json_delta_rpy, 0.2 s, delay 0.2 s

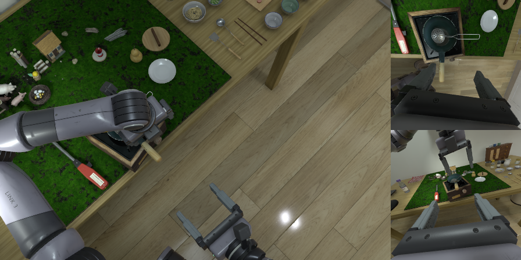R 305 184 171, 16 95 -26, 99 -16 -1, 85. L 369 382 179, 18 6 -98, 96 -22 16, 91. Camera 208 116 1058, 24 20 -95, 64 -77 0

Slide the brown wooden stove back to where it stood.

{"left": {"position": {"x": -4.4, "y": -5.3, "z": -19.7}, "rotation": {"roll": -3.4, "pitch": 3.5, "yaw": 5.8}}}
